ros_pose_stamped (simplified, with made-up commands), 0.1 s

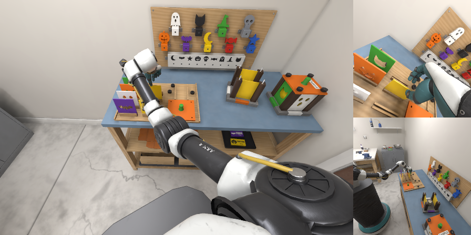R 705 -235 162, 8 -3 -100, 87 -49 8, 24, tips 15 27 124, 24 67 125, 7 67 125, -10 41 66, -22 39 59. Base. Head -29 49. Camera 79 -40 642, 55 -31 -77, -48 -88 2
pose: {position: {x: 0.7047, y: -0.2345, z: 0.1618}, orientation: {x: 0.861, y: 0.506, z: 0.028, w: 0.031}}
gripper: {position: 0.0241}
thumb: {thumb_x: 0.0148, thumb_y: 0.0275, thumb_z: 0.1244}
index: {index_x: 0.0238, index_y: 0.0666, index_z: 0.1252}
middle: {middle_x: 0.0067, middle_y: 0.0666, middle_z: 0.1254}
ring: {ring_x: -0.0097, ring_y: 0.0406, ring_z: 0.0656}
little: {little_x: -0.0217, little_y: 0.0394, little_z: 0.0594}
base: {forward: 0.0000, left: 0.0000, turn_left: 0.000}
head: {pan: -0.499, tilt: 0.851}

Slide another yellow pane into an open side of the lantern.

pose: {position: {x: 0.7049, y: -0.2352, z: 0.1398}, orientation: {x: 0.859, y: 0.510, z: 0.024, w: 0.034}}
gripper: {position: 0.0153}
thumb: {thumb_x: 0.0148, thumb_y: 0.0325, thumb_z: 0.1244}
index: {index_x: 0.0237, index_y: 0.0635, index_z: 0.1252}
middle: {middle_x: 0.0068, middle_y: 0.0615, middle_z: 0.1254}
ring: {ring_x: -0.0097, ring_y: 0.0412, ring_z: 0.0649}
little: {little_x: -0.0215, little_y: 0.0395, little_z: 0.0594}
head: {pan: -0.500, tilt: 0.848}
